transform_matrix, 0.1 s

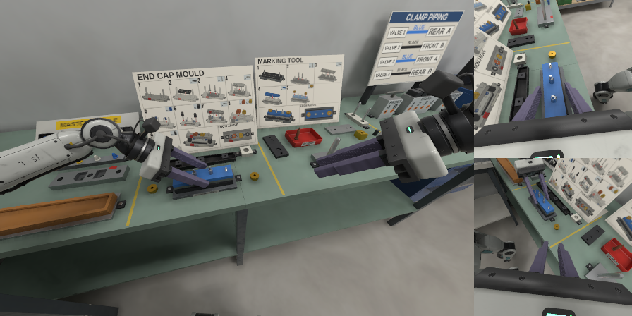R 409 -188 157, 29 60 -74, 90 -44 0, 25. L 465 119 51, 17 -69 -71, -97 -24 0, 62. Base. Head 2 44. Camera 152 3 428, 72 3 -70, 3 -100 0
right matrix: 0.323 0.899 0.294 0.409 0.668 -0.437 0.602 -0.188 0.670 0.002 -0.742 0.157; gripper: 0.025
left matrix: 0.170 -0.970 0.174 0.465 -0.685 -0.243 -0.687 0.119 0.709 -0.002 -0.706 0.051; gripper: 0.062
base: 0.000 0.000 0.000
head: 0.035 0.769

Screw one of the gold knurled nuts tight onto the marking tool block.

right matrix: 0.323 0.899 0.295 0.409 0.668 -0.437 0.602 -0.188 0.670 0.002 -0.742 0.158
left matrix: 0.175 -0.969 0.174 0.465 -0.690 -0.247 -0.680 0.122 0.702 -0.001 -0.712 0.081; gripper: 0.050
